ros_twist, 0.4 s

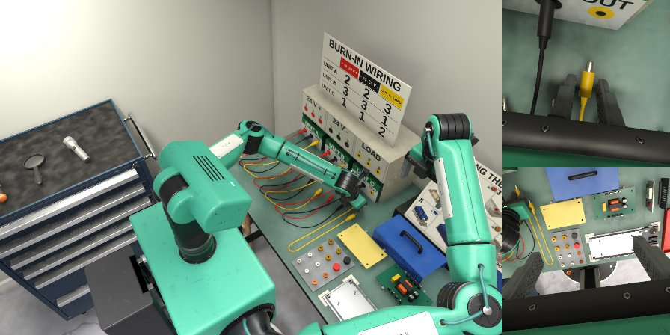R 644 -96 1216, 0 0 -100, 0 -100 0, 110. L 702 144 815, 40 1 -92, 1 -100 0, 26. Base. Camera 1 -417 2004, 29 60 -75, 86 -50 -7

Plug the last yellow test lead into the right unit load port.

right_twist: {linear: {x: 0.000, y: -0.001, z: 0.000}, angular: {x: 0.00, y: 0.00, z: 0.00}}
right_gripper: {position: 0.110}
left_twist: {linear: {x: -0.002, y: 0.001, z: -0.001}, angular: {x: 0.00, y: 0.00, z: 0.00}}
left_gripper: {position: 0.009}
cmd_vel: {linear: {x: 0.000, y: 0.000}, angular: {z: 0.000}}
